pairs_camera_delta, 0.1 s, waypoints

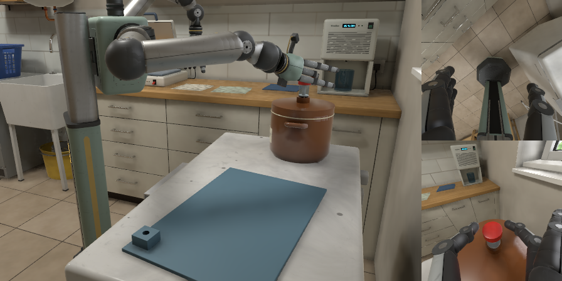R 295 -206 1064, 66 8 75, 72 22 -65, 46, tips 0 -33 145, 23 102 129, 0 31 147, -23 102 129. L -67 -334 1538, 0 95 32, 44 29 -85, 126, tips 0 76 145, 23 -74 147, 0 -74 147, -23 -74 147. Base. Camera 1269, 0 -95 -32

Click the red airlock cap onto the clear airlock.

R: position x=+0 y=-2 z=-1 rotation rx=+0.4 ry=+0.1 rz=-0.4 grip=-8 thumb thumb_x=+0 thumb_y=+4 thumb_z=+0 index index_x=+0 index_y=-1 index_z=+0 middle middle_x=+0 middle_y=-5 middle_z=+0 ring ring_x=+0 ring_y=+0 ring_z=+0 | L: position x=+0 y=-1 z=+0 rotation rx=+0.0 ry=+0.0 rz=-0.1 | base forward=+0 left=+0 turn_left=+0.0
